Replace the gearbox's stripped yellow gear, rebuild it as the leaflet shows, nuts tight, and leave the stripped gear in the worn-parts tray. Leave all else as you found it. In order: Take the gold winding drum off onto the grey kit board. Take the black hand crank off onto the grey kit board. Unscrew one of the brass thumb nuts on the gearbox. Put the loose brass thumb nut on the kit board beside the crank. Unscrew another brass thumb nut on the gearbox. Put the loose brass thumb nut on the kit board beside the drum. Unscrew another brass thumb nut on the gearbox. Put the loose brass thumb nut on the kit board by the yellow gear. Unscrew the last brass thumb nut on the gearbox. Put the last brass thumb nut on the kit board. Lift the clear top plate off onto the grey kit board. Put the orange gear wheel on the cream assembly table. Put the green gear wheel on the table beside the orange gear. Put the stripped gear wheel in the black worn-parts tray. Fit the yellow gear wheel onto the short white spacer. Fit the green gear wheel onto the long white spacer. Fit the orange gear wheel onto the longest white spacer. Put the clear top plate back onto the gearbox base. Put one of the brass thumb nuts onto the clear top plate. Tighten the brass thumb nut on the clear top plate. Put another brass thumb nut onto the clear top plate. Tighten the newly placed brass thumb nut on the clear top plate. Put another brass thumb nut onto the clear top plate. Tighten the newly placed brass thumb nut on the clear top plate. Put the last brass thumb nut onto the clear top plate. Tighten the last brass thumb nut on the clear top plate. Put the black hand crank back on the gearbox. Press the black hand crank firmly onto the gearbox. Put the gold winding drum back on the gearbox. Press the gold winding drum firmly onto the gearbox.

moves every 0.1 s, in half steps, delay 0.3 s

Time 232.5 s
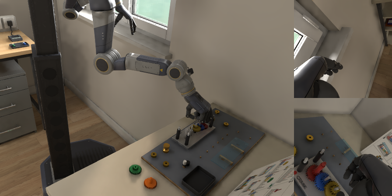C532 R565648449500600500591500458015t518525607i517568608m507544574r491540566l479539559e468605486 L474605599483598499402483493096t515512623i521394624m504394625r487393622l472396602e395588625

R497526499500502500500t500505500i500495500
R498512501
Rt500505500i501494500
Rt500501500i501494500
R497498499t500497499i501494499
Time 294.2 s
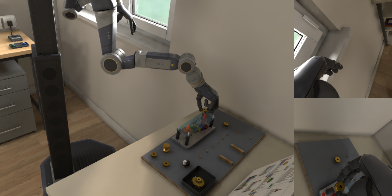C532 R576646470500600501594501467015t513531624i523562624m506561624r490540560l479539555e475604489 L474605599483598499402483493096t515512623i521394624m504394625r487393622l472396602e395588625

R500498500500478500500t500498500i499502500m500502499r500500502
R502496499500436500500e481504473
R501496497500414500500e485504459
R499496498500410500500i500499500e499502456
R499498498502408499500e513498453
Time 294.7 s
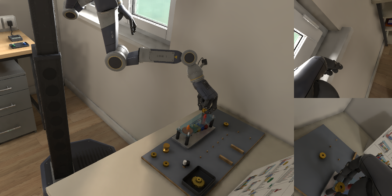C532 R576646470500600500585500447019t513529624i523563624m507563624r491540560l479539555e475604490 L474605599483598498402483493096t515512623i521394624m504394625r487393622l472396602e394588625

R499498498502404499500e529490447
R499498498502400499500
R497500497500394500500t500502499
R496502499502394499500
R497502499502428499500t500502499
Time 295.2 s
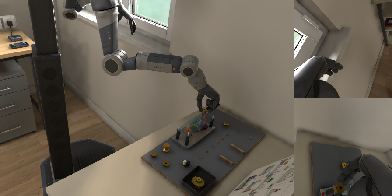C532 R576645470500600500595500531020t513528624i523562624m507563624r490540561l479539555e481602477 L474605599483598498402483493096t515512623i521394624m504394625r487393622l472396602e394588625

R497500499502472499500
hold
hold
Rt501498501i501503501m500500502r500500506l500500505
R498498501t502500500i501501500m500502501r500500505
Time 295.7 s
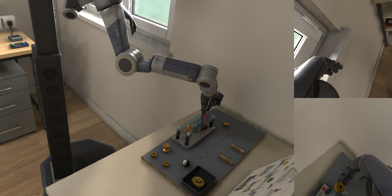C532 R576646470500600500558499581019t514529623i523563625m507563624r490540561l479539555e491597470 L475605599483598499402483493096t515512623i521394624m504394625r487393622l472396602e394588625

Rt502505500i500498500m500499500r499501502l500500502
R498498501500510500500t502509499i500495499m499497499r500500497l501500497
R498496501500548500500t501509498m499496499r500500497l501501497
R498496501500586500500t501510498i500496499m500497499r500500497l501501497
R499496503500602500500t502510497i499496499m500497499r500500497l501501498
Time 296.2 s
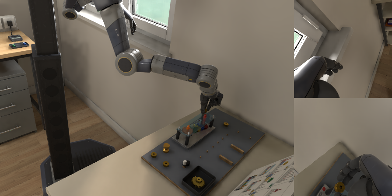C532 R576646470500600501559499581018t515530624i523563625m507563625r490540565l478539559e491597471 L474605599483598499402483493096t515512623i521394624m504394625r487393622l472396602e394588625

R501494504500604500500t502511497i499495499l500500498
R503494503499600498500t502512496i499493498m500495498r500500497l500500498e460512549
R503494501499594498500l500500498e481506552
R502494499499592498500t503513496r500501498l500501498e498502546
R502496499497594499500r500501498l500501498e515496546
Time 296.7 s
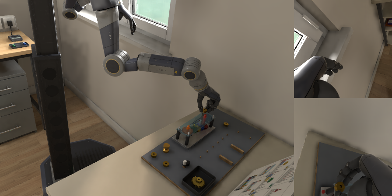C532 R576646470499600501599501511015t514532624i524561625m506561624r490540560l479540554e475604483 L474605599483598499402483493096t515512623i521394624m504394625r487393622l472396602e394588625

R500496500497584499500t503509498i499497499m500497499r500500499l500500499
R499498503499548498500t500502500i500499500m500499500r500499501l500499501
R501498502499502498500t500499500i500501500m500501500
R500496500498454501500t500498500i500502500m500502500r500500501
R501496497500422500500m500502500e483506470
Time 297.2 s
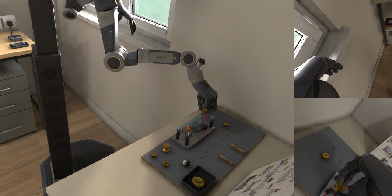C532 R576646470500600500576500436015t514531624i524561625m506561624r491541557l478541552e477603492 L474605599483598498402483493096t515512623i521394624m504394625r487393622l472396602e394588625

R501496497500412500500t500499500i500502500e491504458
R499498498500410500500e505498456
R500498500502406499500e519494448
R497500499502402499500t500501499
R497500497500398500500
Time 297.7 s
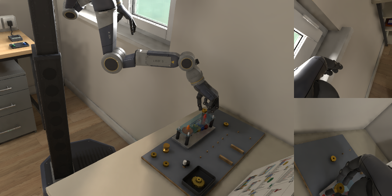C532 R576645470500600500599500486021t514528624i524563625m506563625r491540558l478540553e475604485 L474605599483598498402483492096t515512623i521394624m504394625r487393622l472396602e394588625

R497500499502392499500e572466442
R495500498502408499500t501500500i500501500m500501500r499500508l501499507
R497500497502452499500t501505500i499499500m500499500r499500507l501499506
R496502501t502510498i499496499m500496499r500501503l500500502
R496500501501500502500t501499501i500500501m500500501r500500502l500500502
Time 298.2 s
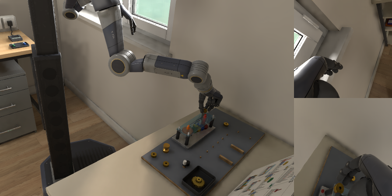C532 R576646470501600500568500573021t514528623i524564625m506564625r491540559l478540553e490598471 L474605599483598498402483493096t515512623i521394624m504394625r487393622l472396602e394588625

R496496501501518502500t501500500i500501500m500501500r500500501l500500501
R496496501500560500500t501505499i500498499m500499499r499500500l501500500
R498498501500594500500t501512497i499495498m500495498r500500497l501500497
R498496501500604500500t501513497
R501494502499604498500t502512497i499495499m500496499r500500497l501500497e449520553
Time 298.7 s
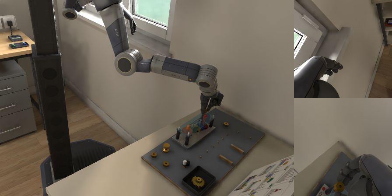C532 R576646470500600500568500573019t515529624i523563625m506563625r490540565l479539559e486600473 L474605599483598499402483493096t515512623i521394624m504394625r487393622l472396602e394588625

R503494501499598498500m500495498r500500497e468512552
R504494501499594498500i499494499l500500498e487504547
R504496499497594499500t503512497m499494498r500500497l500500498e504498545
R502496499497594499500l500500498e519494546
R500496500499572498500t502507498i500498499m500498499r500500499l500500499
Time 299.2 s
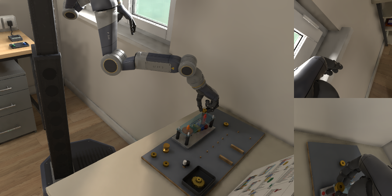C532 R576646470500600501599501488015t514532624i523561625m507561624r490540561l479539555e474604487 L474605599483598499402483492096t515512623i521394624m504394625r487393622l472396602e395588625

R498500501499534498500t500500499i500500499m501501500r500500501l500500501
R500500500498488501500t500498500i500502500m501502500
R499496498498444501500t500498500i500503500m500502500e485504478
R501494497500418500500i500502500r500500501e484504463
R501496497502410499500e496502459
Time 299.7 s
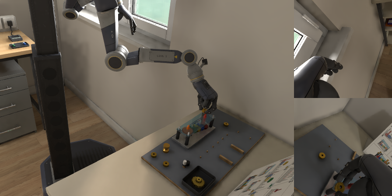C532 R576646470501600500577500436016t513530624i523562624m507562624r490540560l479539554e477604492 L474605599483598498402483493096t515512623i521394624m504394625r487393622l472396602e394588625

R499498498502408499500e509498454
R499500498500404500500e525492446
R499498498500400500500
R497500497502396499500
R496502499502392499500
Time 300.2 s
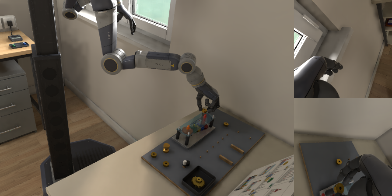C532 R576645470500600500600500509021t513528624i523564624m506563624r490540561l479539554e477603481 L474605599483598498402483492096t515512623i521394624m504394625r487393622l472396602e394588625

R497500499502420499500
R497498499502464499500m500501500
hold
hold
Rt502500501i500502501m500501501r500500502l501500502
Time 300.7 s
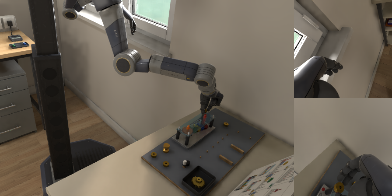C532 R576646470500600500559500581020t513528624i523564624m506563624r490540561l479539554e491597470 L475605599483598499402483493096t515512623i521394624m504394625r487393622l472396602e394588625

Rt502501500r500501505l500500505
R498500501t502506499i500499500m500498500r500501504l500500504
R498500501500502500500t500501500i501500500m499500500r500501503l500500503
R498500501500510500500t500506499i500498499m500498499l500500501
R498498501500546500500t501510497i499496499m500496498r500500497l500501498
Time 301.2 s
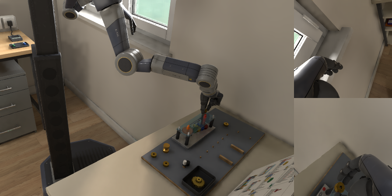C532 R576646470500600500558500581021t515529624i523565625m506565625r490540564l479539558e491597470 L474605599483598499402483493096t515512623i521394624m504394625r487393622l472396602e394588625

R498496501500586500500t501514496i499495499m500494498l501500497
R499494503500604500500m500496499l501501497
R501494504499604498500i500495499r500500497l501501498
R503494503499598498500t503512497m500496499l500500498e460512549
R503494501499594498500t504513497i499495499r500500497l500500498e480506550
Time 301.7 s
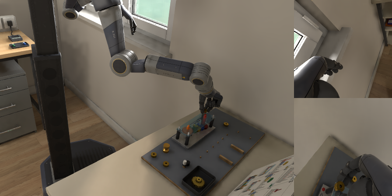C532 R576646469499600500588500548015t514532623i523563625m506562624r490540563l479539557e480603478 L474605599483598499402483493096t515512623i521394624m504394625r487393622l472396602e394588625

R503494501499594498500r500500497l500500498e498502546
R503494501499594498500t505513496l500501498e515496546
R503496501497582499500t503509498i499497499m500498499l500500499
R501498502497546499500t500502500i500499500m500499500r500500501l500500501e517494524
R501500502499502498500t500499500i500501500m500501500
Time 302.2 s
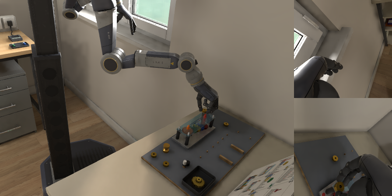C532 R576646470500600501591501458015t513532624i523562625m506561624r491540559l479540554e475604491 L474605599483598499402483492096t515512623i521394624m504394625r487393622l472396602e395588625

R502498499500456500500t500498500i500503500m500503500e485504482
R501496497500424500500t501498500e482506462
R499496496500412500500i500501500e491504458
R499496498500408500500t500500499e506500457
R500498500502406499500e522494449
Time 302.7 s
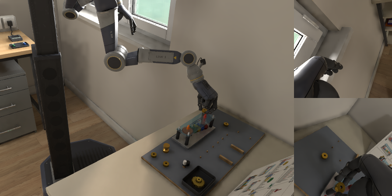C532 R576646470500600500589500454020t513529625i523564625m506563624r491540559l478540554e475604489 L474605599483598498402483493096t515512623i521394624m504394625r487393622l472396602e394588624

R498500501502402499500
R497500497500396500500e555478446
R497500499502392499500
R497500497502408499500t502500500i500501500m500501500r499500507l500499505
R496500499502452499500t502504500i500499500m500499500r499500506
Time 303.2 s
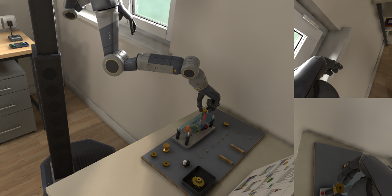C532 R576646470500600500591500541022t513528624i523564625m506564624r491540559l478540554e482602476 L474605599483598498402483493096t515512623i521394624m504394625r487393622l472396602e394588625

R496500501t502509498i500496499m500497499r500501502l500500502
Rt500500501i500500501m500500501r500500502l501500502
R496496501500518500500t501500500i500501500r500500501
R498496501501560502500t501506499i500498500m500499500r500499500l501500500
R498498501501594502500t502512497i499495498m500496498r500500497l500500497
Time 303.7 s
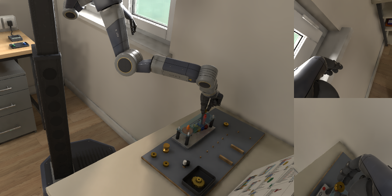C532 R576646470501600500559499581017t515531624i523563625m506563624r490541564l478540558e491597469 L474605599483598499402483493096t515512623i521394624m504394625r487393622l472396602e394588625

R499496503500604500500t501513496i499494498m500495497
R501494504499604498500t502513496i499494498m500495498r500500497e447520553
R503494503499598498500r500500497l501501498e467512555
R504494501497592499500l501501498e486504548
R504494499497592499500t504512497r500500497l501501498e501498544
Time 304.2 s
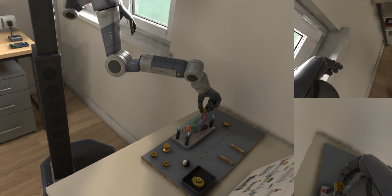C532 R576646470499600501597501524015t514532623i523562625m506562624r490540563l479539557e476604481 L474605599483598499402483493096t515512623i521394624m504394625r487393622l472396602e395588625

R502494499499594498500r500501497l500500498e517494547
R500496500499574498500t502507498i500498499m500498499r500500499l500500499
R501498502497534499500t499500500i500499500m500501500r500500501l500500501
R500498500497488499500t499498500i500501500m500502500
R501496497500444500500t500498500i500502500e483506476
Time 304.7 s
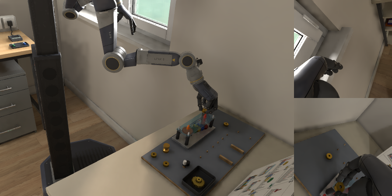C532 R576646470500600501581501441015t514532624i523561625m506561624r490541559l479540554e477604493 L474605599483598499402483493096t515512623i521394624m504394625r487393622l472396602e394588625

R501496496500418500500r500500501e484506461
R499496498500410500500i500501500e496502459
R500498500500408500500e509496456
R500500500502404499500e526492448
R497498499502400499500t500502499
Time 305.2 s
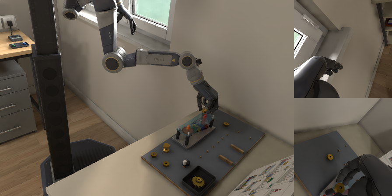C532 R576646470500600500597500474020t513528624i524563625m506563624r490540561l479540555e475604486 L474605599483598498402483492096t515512623i521394624m504394625r487393622l472396602e394588625

R497500497500396500500
R497504499500392500500
R497502499502418499500
R497498499504464499500
R496498499502492499500
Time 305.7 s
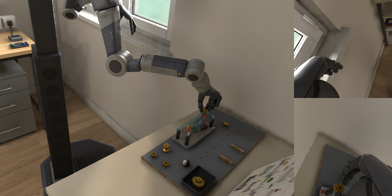C532 R576646470500600499578501563020t514529624i523563625m506563624r490540561l479540555e488599473 L474605599483598499402483493096t515512623i521394624m504394625r487393622l472396602e395588625

Rt499502500
R498498501
hold
Rt502498501i500498501m500498501r500500505l500499505
Rt502503500i500501501m500500501l500499504
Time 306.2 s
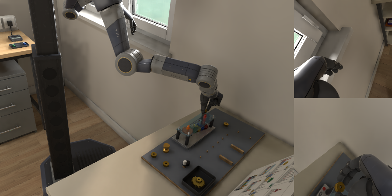C532 R576646470501600500558499581019t513530623i523563625m506563624r490540561l479540555e491597470 L474605599483598499402483493096t515512623i521394624m504394625r487393622l472396602e394588625

Rt502508498i500498499m500498499r500500502l500499501
R498500501500502500500t502516496i499494498m500494498r500500497l501500497
R498498501500512500500r500500497
R499496503500552500500r500500497l501501498
R499496503500590500500r500500497l500500498
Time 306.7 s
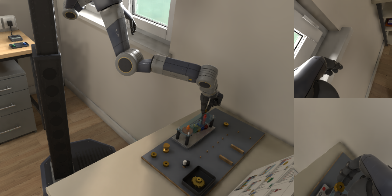C532 R576646470500600500559499581015t514531624i523562624m506562624r490540564l479539557e491597470 L474605599483598499402483493096t515512623i521394624m504394625r487393622l472396602e395588625

R499496503500604500500t502513496m499496498l500500498
R501494504500604500500r500500497l500500498
R503494503499598498500r500501497l500501498e464510547
R504494501499594498500e482504549
R504494499499592498500e499500545
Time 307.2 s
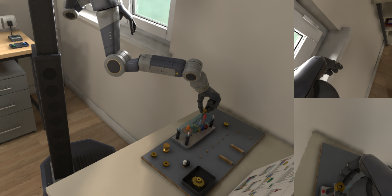C532 R576646470499600500598501518014t514532624i523561625m506561624r491540559l479540554e477604480 L474605599483598499402483493096t515512623i521394624m504394625r487393622l472396602e395588625

R502494499497594499500i500497499r499501499l500501499e515496548
R502496499497580497500t502508498i500498499m500498499
R501498502499544496500t500501500i500499500m500499500r500499500l500499500
R500498500499498498500t500499500i500501500m500501500r501499501l500499501
R501498497500452500500t501497500i500503500m500502500
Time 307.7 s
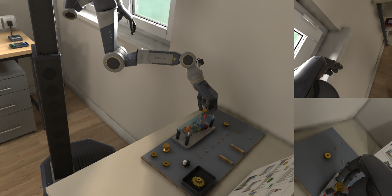C532 R576646470500600500579500438015t513531624i524561625m506561624r490541557l478541552e477604492 L474605599483598498402483492096t515512623i521394624m504394625r487393622l472396602e394588625

R501496497500420500500m500502500e484506468
R499496498500410500500e492504456
R499496498500410500500m500501500e506498453
R500498500500406500500e523492447
R497500499502400499500
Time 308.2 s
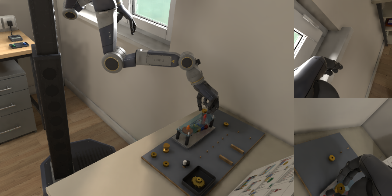C532 R576646470500600500598500480021t514527624i524564625m506563624r491540558l478540553e475604487 L474605599483598498402483492096t515512623i521394624m504394625r487393622l472396602e394588625

R497500497502396499500t499502499
R497500499502394499500
R495500498502412499500t501501500i500502501m500502501r499500508l501499507
R496500499502456499500t502505499i499500500m500499500r499500507l501499506
R496500501501490502500t502509498i499497499m500497499r499501503l500500503
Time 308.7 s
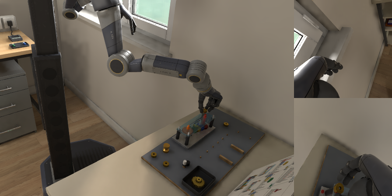C532 R576646470500600500573500568021t514527624i524564625m506564624r491540558l478540553e487600473 L474605599483598499402483493096t515512623i521394624m504394625r487393622l472396602e394588625

Rt502513497i499494498m500494498r500500497l500500498
R496498501500522500500r500500497
R498496501500564500500t502511497r500500497l501501498
R499496503500596500500t502511497i500496499m500497499r500500497l501501498
R499494504500606500500i500495499l501501498
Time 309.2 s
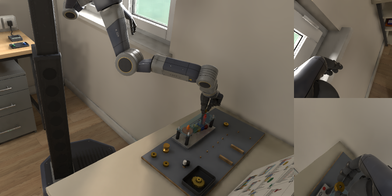C532 R576646469500600500564500577015t515532623i523563624m506561624r490540562l479539556e490598471 L474605599483598499402483493096t515512623i521394624m504394625r487393622l472396602e394588625

R501494504499604498500r500501497l500500498
R503494503499598498500t503512497m500496499l500500498e468510548
R504494501499594498500l500500498e489504551
R504494501499594498500r500501498l500501498e505498547
R502494499499594498500e519494546
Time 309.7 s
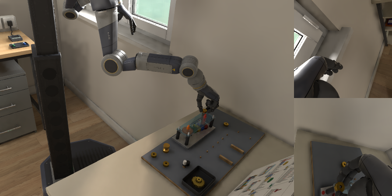C532 R576646470499600500600501495015t514532623i524562624m506561624r490541558l479540553e475604484 L474605599483598499402483493096t515512623i521394624m504394625r487393622l472396602e395588625

R501496502499570496500t502506499i500499500m500499500r500501500l500501500
R499500503t500499500i500501500m500501500r500499501l500499501
R500498500499484498500t500498500i500502500m500501500l500499501
R502496499500440500500m500501500e485504478
R501496497500416500500t501499500e486504462
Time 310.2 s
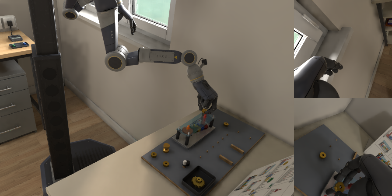C532 R576646470501600500576499435016t513531624i524562625m506562625r490542557l478541552e477604493 L474605599483598498402483493096t515512623i521394624m504394625r487393622l472396602e394588625

R501496497500410500500e497502456
R499496498500410500500e513498453
R499498498502406499500t499501499e528492447
R499498496502400499500i500499500
R497500497500394500500t499502499
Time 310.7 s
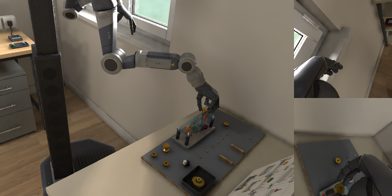C532 R576646470500600500600500502020t514528624i524563624m506563625r490541557l478540552e476604483 L474605599483598498402483492096t515512623i521394624m504394625r487393622l472396602e394588625

R496502501502392499500
R497502499502424499500
R497498499502470499500t500502500
hold
hold
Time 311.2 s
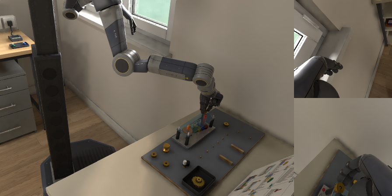C532 R576646470500600500560500580019t513528623i524562624m506563625r490541557l478540552e491597470 L475605599483598499402483493096t515512623i521394624m504394625r487393622l472396602e395588625

R496498501500500500500
hold
hold
R498500501
R498500501
hold
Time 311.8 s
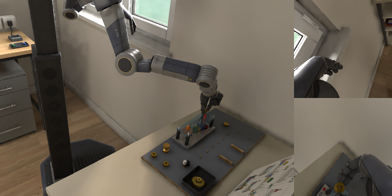C532 R576646470500600500558499581018t513529624i524562624m506563625r490541557l478540552e491597470 L474605599483598499402483493096t515512623i521394624m504394625r487393622l472396602e395588625

hold
Rt502499501i500502501m500500501r500500505l501499504
Rt502501500r500499509l501499507
Rt502506499i500499500m500498499r500500506l501499505
R497498499500510500500t502512497i499495499m500494498r499501500l500501500
R497498499500548500500t502514496i499494498m500494497r500500497l500500497
R498496501500586500500m500495498r500500497
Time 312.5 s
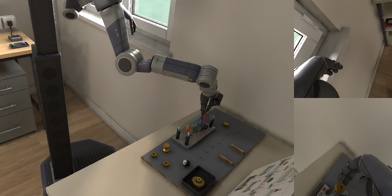C532 R576646470500600500558500581019t515529624i524564625m506562625r491540565l479539558e491597470 L474605599483598499402483493096t515512623i521394624m504394625r487393622l472396602e395588625

R499494503500602500500t501513497i499495499m500495498r500500497l501501498
R501494504500604500500t501512497l501501498e443520553
R503494503499600498500r500500497l500501498e462512554
R503494501499594498500r500501497l500500498e477506549
R502494499499592498500e495500544
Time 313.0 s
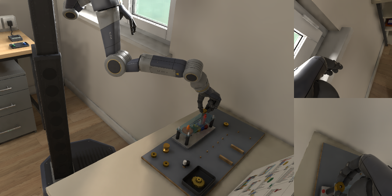C532 R576646470499600501598501520015t514531624i523561625m506561624r490541560l479540554e477604481 L474605599483598499402483493096t515512623i521394624m504394625r487393622l472396602e395588625

R502496499497594499500t503513496l500501498e513496548
R500496500497582499500t502509498i500498499m500496499l500501499
R499498503497546499500t500502500i500499500m500499500l500500501
R499500503499504498500t500499500i500501500m500501500r500499501
R500498500500456500500t500497500i500502500m500502500
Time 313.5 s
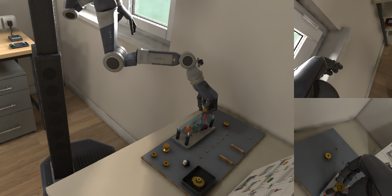C532 R576646470500600500579500439015t514531624i523561625m506561625r490542557l478541551e477604493 L474605599483598499402483492096t515512623i521394624m504394625r487393622l472396602e395588625

R501496497501422502500i500503500m500503500e485504469
R501496497500410500500e492502456
R499496498499410498500e504500454
R498498501500406500500e520494450
R497500499500400500500
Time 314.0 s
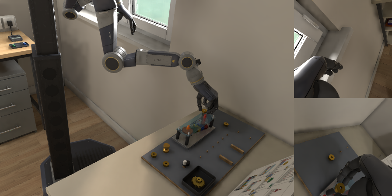C532 R577646470500600500598500478022t514527624i523564625m506564625r490541558l478541553e475604487 L474605599483598498402483493096t515512623i521394624m504394625r487393622l472396602e394588624

R497500497502396499500e557478447
R497500499503394501500
R497500497502410499500t501502500r500500508l501498507
R497500499502452499500t502506499i500498500m500498499r500500507l501498506
R496500499t502511498i500496499m500495499r500500503l500500503
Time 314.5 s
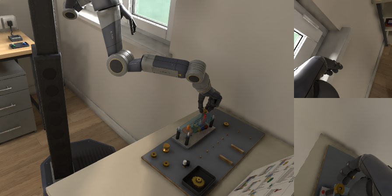C532 R576646470500600500574500567022t514527624i523564625m506565625r490541558l478541553e487600473 L474605599483598498402483493096t515512623i521394624m504394625r487393622l472396602e394588624

Rt502515496i499494498m499494498r500500497l500500497
R496498501500518500500l501500497
R498496501500560500500t502513496i499495498m500495498r500500497l501501498
R499496503500594500500i500495499r499500497l501501498
R499494504500606500500t502512497l500500498
